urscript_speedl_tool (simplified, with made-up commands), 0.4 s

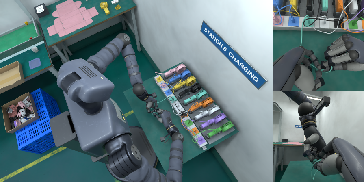R -30 1111 399, -66 50 56, 9 -68 72, 0, tips 15 39 125, 16 56 126, 7 44 67, -10 40 59, -21 39 54. L -44 1124 403, -2 72 -70, -58 -57 -57, 1, tips 18 -35 106, 20 -58 108, 6 -45 63, -10 -43 56, -22 -42 51. Base. Camera 1224, -12 88 45, 99 14 0

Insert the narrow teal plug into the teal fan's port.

right: speedl(in_tool([0.000, 0.000, 0.000, 0.00, 0.00, 0.00]), a=5)
right: rq_move(255)
right: set_thumb([0.000, 0.000, 0.000])
right: set_index([0.000, 0.000, 0.000])
right: set_middle([0.000, 0.000, -0.006])
right: set_ring([-0.002, 0.004, -0.008])
right: set_little([-0.001, 0.002, -0.003])
left: speedl(in_tool([0.000, 0.000, 0.000, 0.00, 0.00, 0.00]), a=5)
left: rq_move(240)
left: set_thumb([-0.009, 0.042, 0.018])
left: set_index([-0.005, -0.040, 0.024])
left: set_middle([0.000, 0.000, 0.000])
left: set_ring([0.000, 0.000, 0.000])
left: set_little([0.000, 0.000, 0.000])
set_base([0.000, 0.000, 0.000])
